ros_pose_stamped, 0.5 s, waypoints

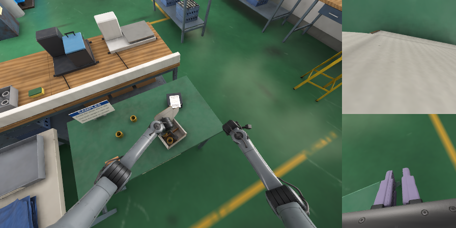R 510 -440 895, 14 -52 -84, -97 -24 -1, 16. L 530 47 853, 12 10 -99, 61 -79 0, 49. Base. Head 0 63. Camera 223 0 1744, 45 0 -89, 0 -100 0
right_pose: {position: {x: 0.5102, y: -0.4400, z: 0.8952}, orientation: {x: 0.755, y: -0.592, z: 0.224, w: 0.169}}
right_gripper: {position: 0.0160}
left_pose: {position: {x: 0.5297, y: 0.0473, z: 0.8526}, orientation: {x: -0.944, y: -0.321, z: -0.073, w: 0.027}}
left_gripper: {position: 0.0490}
base: {forward: 0.0000, left: 0.0000, turn_left: 0.000}
head: {pan: 0.000, tilt: 1.099}

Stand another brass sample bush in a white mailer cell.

right_pose: {position: {x: 0.5102, y: -0.4398, z: 0.8953}, orientation: {x: 0.755, y: -0.592, z: 0.224, w: 0.169}}
left_pose: {position: {x: 0.5102, y: 0.0897, z: 0.8981}, orientation: {x: -0.962, y: -0.239, z: -0.128, w: 0.036}}
left_gripper: {position: 0.0700}
base: {forward: 0.0000, left: 0.0001, turn_left: 0.000}
head: {pan: -0.001, tilt: 1.099}
